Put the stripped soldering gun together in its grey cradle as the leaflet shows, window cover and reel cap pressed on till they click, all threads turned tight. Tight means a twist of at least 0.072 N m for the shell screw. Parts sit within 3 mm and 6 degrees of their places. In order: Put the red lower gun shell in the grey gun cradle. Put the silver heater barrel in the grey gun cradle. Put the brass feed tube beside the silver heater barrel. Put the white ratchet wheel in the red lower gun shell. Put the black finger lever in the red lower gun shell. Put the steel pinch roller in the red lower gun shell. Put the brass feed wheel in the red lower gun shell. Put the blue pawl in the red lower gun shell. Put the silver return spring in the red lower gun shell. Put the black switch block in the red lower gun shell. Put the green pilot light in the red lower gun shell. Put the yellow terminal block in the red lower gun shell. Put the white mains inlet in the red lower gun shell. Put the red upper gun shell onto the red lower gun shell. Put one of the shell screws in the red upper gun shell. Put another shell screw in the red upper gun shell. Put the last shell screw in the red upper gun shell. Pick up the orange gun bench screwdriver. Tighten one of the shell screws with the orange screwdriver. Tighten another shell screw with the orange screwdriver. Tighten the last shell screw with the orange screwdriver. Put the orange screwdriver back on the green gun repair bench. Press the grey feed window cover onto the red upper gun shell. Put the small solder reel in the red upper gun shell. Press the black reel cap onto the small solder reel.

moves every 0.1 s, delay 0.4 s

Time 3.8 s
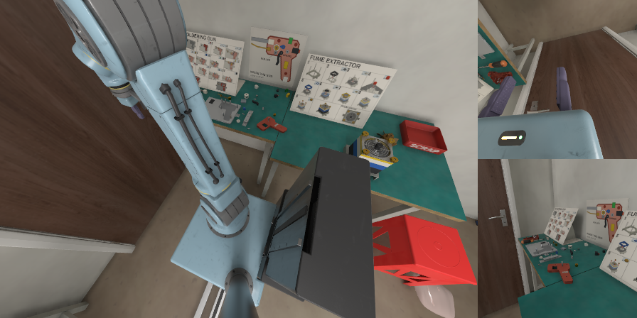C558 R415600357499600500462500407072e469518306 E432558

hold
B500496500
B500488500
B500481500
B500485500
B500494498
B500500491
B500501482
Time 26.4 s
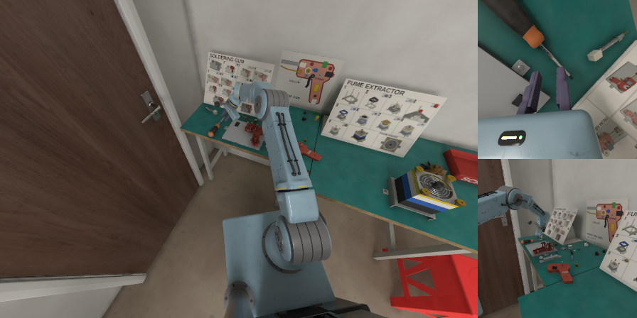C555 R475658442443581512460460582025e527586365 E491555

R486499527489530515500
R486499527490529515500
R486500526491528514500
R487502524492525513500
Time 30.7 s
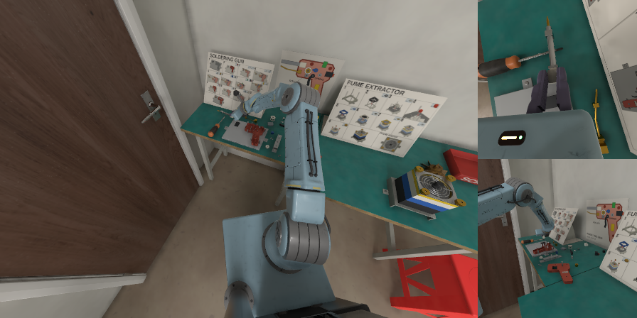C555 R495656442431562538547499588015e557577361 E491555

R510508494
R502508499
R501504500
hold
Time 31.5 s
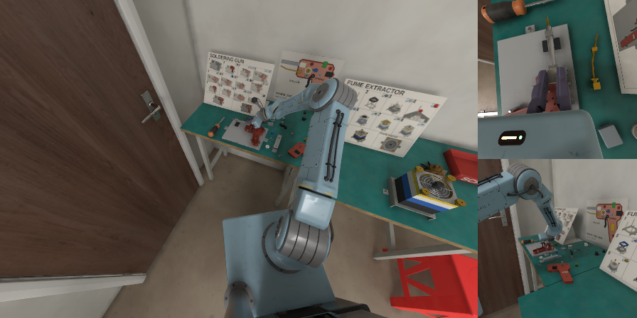C555 R514658430428562530538499592015e571574356 E491555

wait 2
R500501500
hold
R501501500
R501502500
R500503500
R500503500501501500500
R500502500
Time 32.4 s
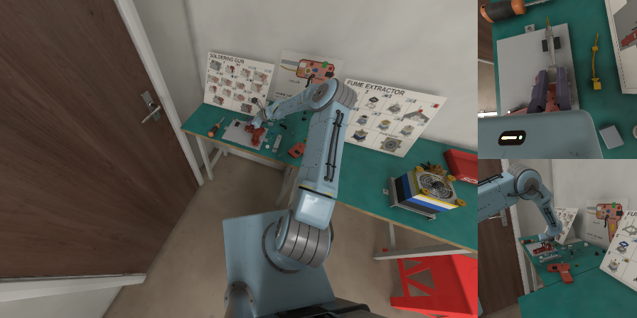C555 R514658430428562530538499592015e571574356 E491555

R500504500500500500500
R499505500
R500506500
R500505500
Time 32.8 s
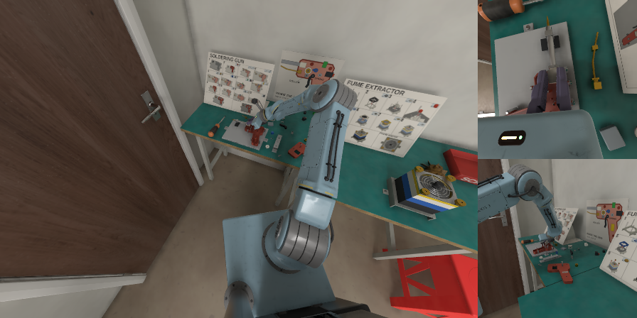C555 R514660430428562531539499592015e572575356 E491555

R500504500
hold
hold
R500500500500500500510
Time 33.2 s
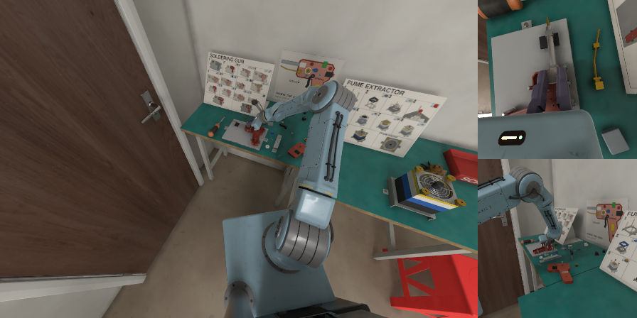C555 R514662430428562531539499592015e572577357 E491555

R500500500500500500505
hold
hold
hold
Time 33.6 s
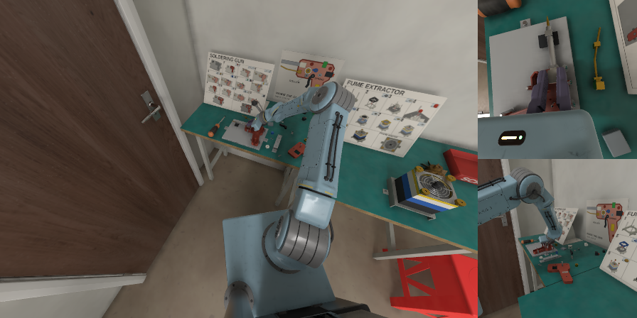C555 R514663430428562531539499592015e572577357 E491555

R500499500
R501497501
R501493501
R500489501
R500484501501498497500
R502481502503494494503
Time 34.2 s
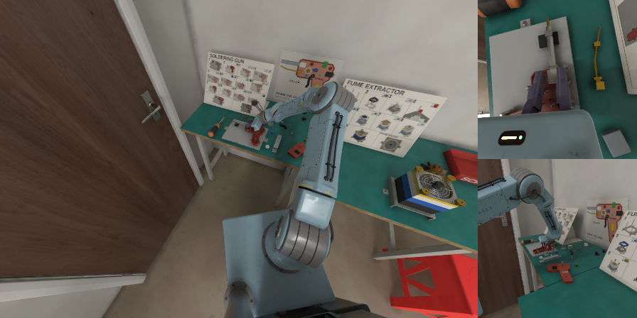C555 R514662430428562531539499592020e572577357 E491555

R503484504506488488503
R505494507510483481500
R505499508511479478500
R506501508511478478500
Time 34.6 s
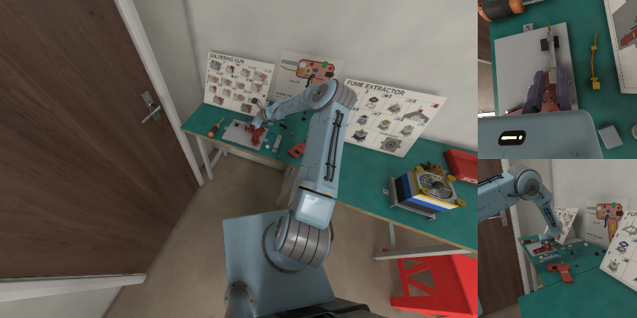C555 R514657430429564530536497593020e569572355 E491555

R506501508510476478500
R506501508508475478500
R507502508506475479500
R507503508505474479500
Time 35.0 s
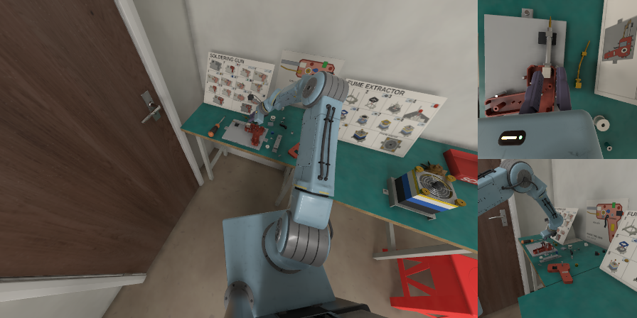C555 R517654433441578523507477597023e558568356 E491555

R507504508504473480500
R506505508502472481500
R507505508500472482500
R506506508499471482500
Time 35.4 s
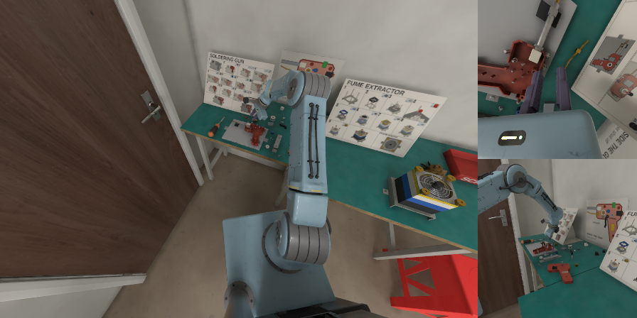C555 R520654437462591514463471588023e547570359 E491555

R506509506498475485500
R505514505498480488500
R503514504499487492500
R501511502
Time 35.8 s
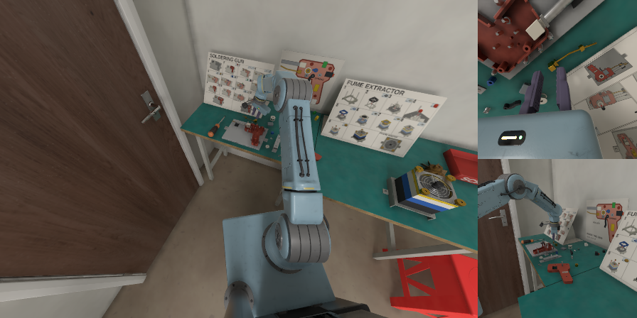C555 R523656440485599505424485563023e538578363 E491555

R501507500500499499500
hold
hold
hold
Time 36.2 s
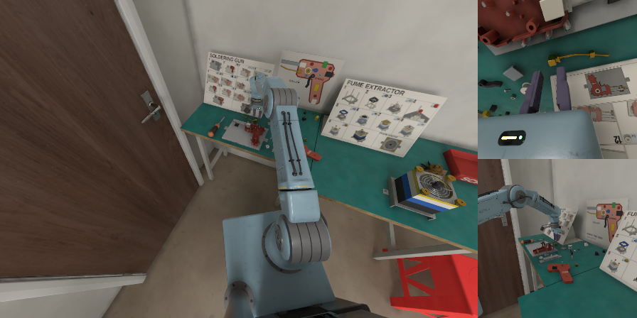C555 R524660442500600501409499541023e534586365 E491555

hold
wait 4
R500507501
R500514501
R500514500
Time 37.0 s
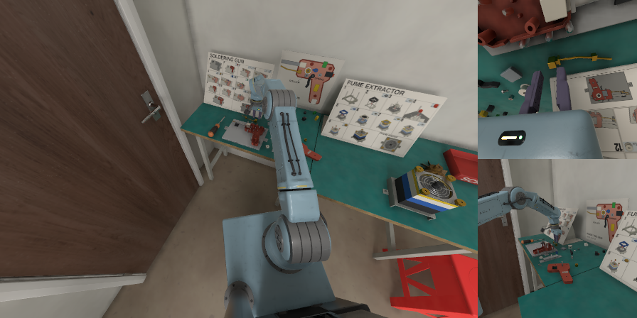C555 R524662442500600501409500541023e534586365 E491555

R501508499
R502503499
hold
hold
R500500500500500500477
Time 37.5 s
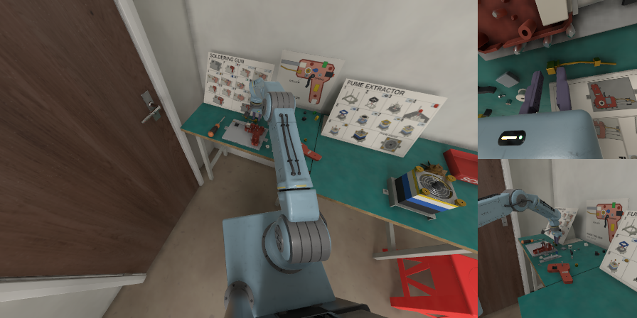C555 R524666442500600501409500541023e534588366 E491555

hold
hold
hold
hold
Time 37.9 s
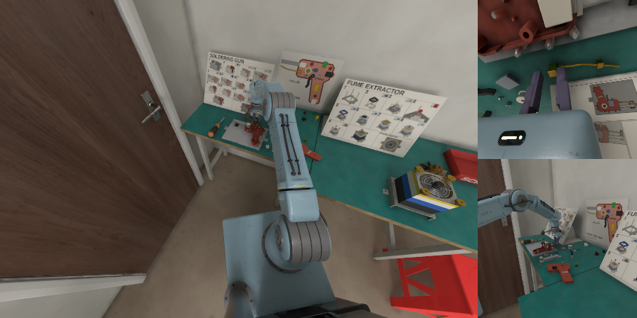C555 R525667442500600501409500541023e534588366 E491555

hold
hold
hold
R500486500
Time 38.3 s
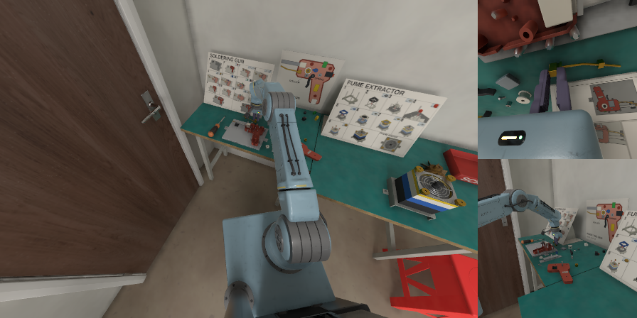C555 R525667442500600501409500541011e535588366 E491555

R497473497
R488466486501499500500
R478469474e495455482
R472479465499498500500
R470492462
R476508471499498499500
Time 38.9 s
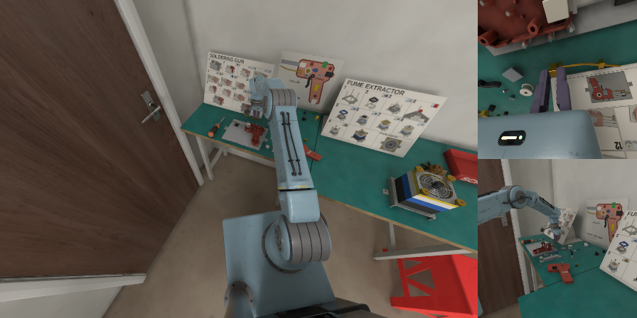C555 R523658439500600502409499541011e533580363 E491555

R487519484
R495519494
R499511498
hold
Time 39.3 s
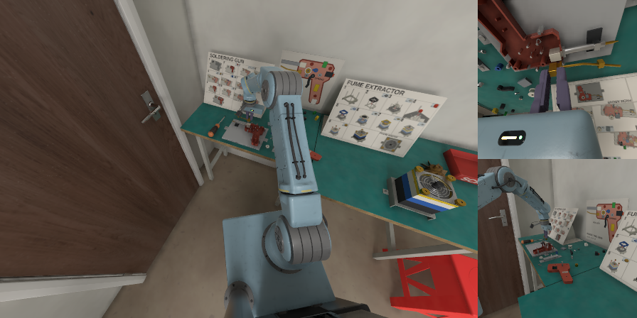C555 R511654425501600501408500539011e529565356 E491555

hold
R500500500
hold
hold
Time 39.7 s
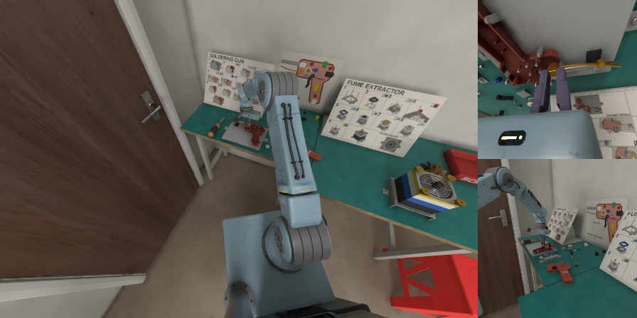C555 R510659424501600501408501538011e528567356 E491555

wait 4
R501501500
R501501500498501501500
R501502500
R500502500
R500502500
R500503500
R500504500
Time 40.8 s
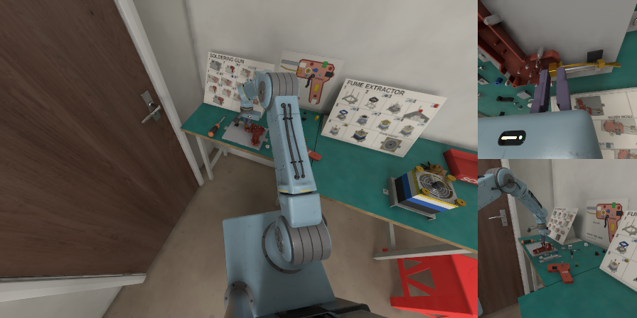C555 R510660424500600499408501539011e529568357 E491555

R500505500
R500505500
R500506500
R500505500
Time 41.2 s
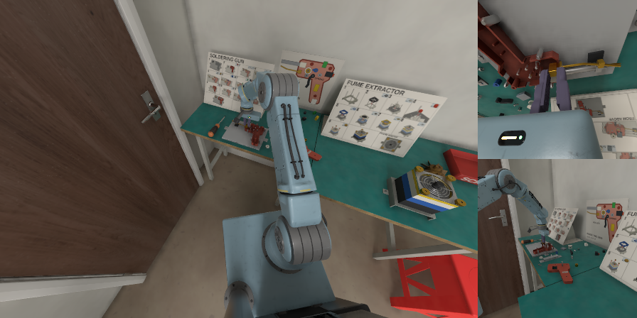C555 R510661424500600499408500539011e529569357 E491555

R500503500
R500501500
hold
hold
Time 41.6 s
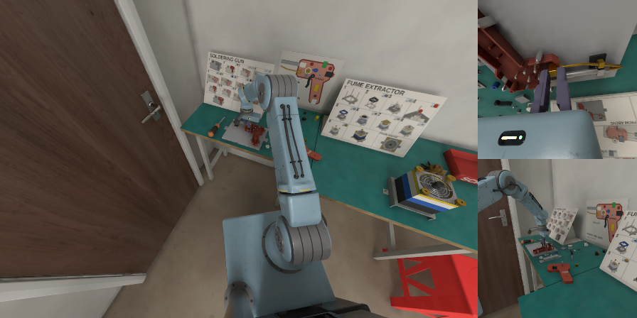C555 R510664424500600499408500539011e528570358 E491555

R500501500499500500510
R500501500499500500505
hold
hold
R500499500
